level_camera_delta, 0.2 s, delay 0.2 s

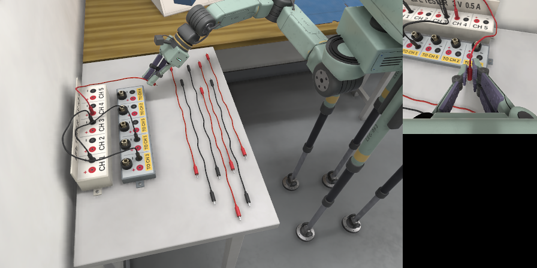R -168 684 763, -67 68 -28, -39 0 92, 10. Base. Camera 772, 0 79 61, 100 0 0

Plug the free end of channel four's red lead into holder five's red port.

R442513473495522517498 B500500500
